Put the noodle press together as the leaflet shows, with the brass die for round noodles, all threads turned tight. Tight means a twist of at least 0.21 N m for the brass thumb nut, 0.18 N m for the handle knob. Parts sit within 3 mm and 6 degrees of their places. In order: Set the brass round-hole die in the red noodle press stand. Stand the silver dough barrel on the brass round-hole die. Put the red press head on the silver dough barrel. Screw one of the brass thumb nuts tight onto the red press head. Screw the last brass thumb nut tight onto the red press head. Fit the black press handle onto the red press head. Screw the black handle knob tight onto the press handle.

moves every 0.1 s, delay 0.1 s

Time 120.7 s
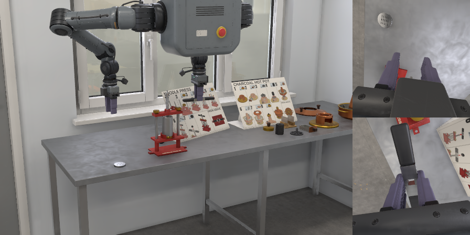C515 R525624823500600501460499592023e573527870 L423634787500600500444500583042e382524740

R460471476499492500500e437464494
R459472476499497500500e444465490
R460472476e446464483
R460474476e452469480
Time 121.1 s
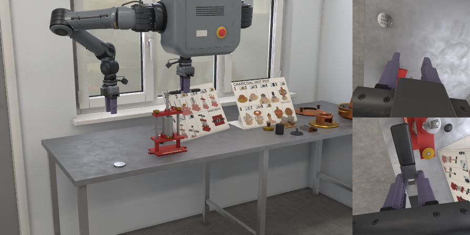C515 R508612813501600500453500588023e547512865 L423634787500600500444500583042e382524740

R464480479e462481481
R473488484
R485500491
R495509497
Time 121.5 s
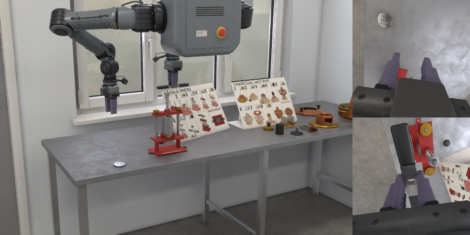C515 R496607805500600500453500588023e535507859 L423634787500600500444500583042e382524740

R500509500
hold
hold
hold
R494499511
